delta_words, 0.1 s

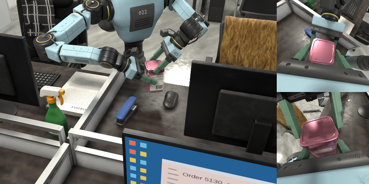R 54 708 1083, 86 50 9, 10 1 -99, 74. L 63 652 1084, -67 74 -8, -13 -1 99, 81. Camera 851, 0 59 81, 100 1 0

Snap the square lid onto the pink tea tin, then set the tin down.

R left 1 up 5 tipright 1 close 10 L up 5 tipright 1 close 10
